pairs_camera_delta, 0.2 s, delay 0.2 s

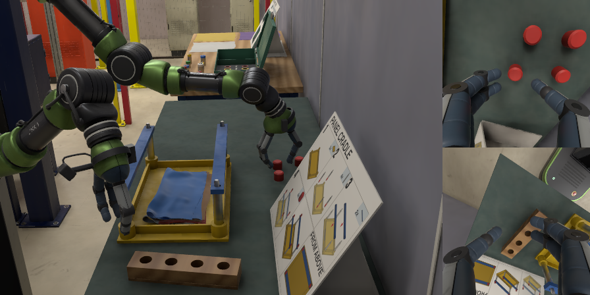R -184 127 902, 4 91 40, -54 -32 78, 41, tips 0 -30 145, 12 29 147, -12 29 146. L 163 35 1417, 4 91 40, 97 -13 21, 44, tips 0 31 146, 12 -30 147, -12 -30 147. Base. Camera 668, -4 -91 -40

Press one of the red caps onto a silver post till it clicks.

R: position x=+0 y=+1 z=-2 rotation rx=-0.1 ry=+0.0 rz=+0.0 grip=+1 thumb thumb_x=+0 thumb_y=+0 thumb_z=+0 index index_x=+0 index_y=+0 index_z=+0 middle middle_x=+0 middle_y=+0 middle_z=+0 | L: position x=+2 y=+29 z=+13 rotation rx=+0.0 ry=+0.1 rz=-0.2 grip=-1 thumb thumb_x=+0 thumb_y=+0 thumb_z=+0 index index_x=+0 index_y=+0 index_z=+0 middle middle_x=+0 middle_y=+0 middle_z=+0
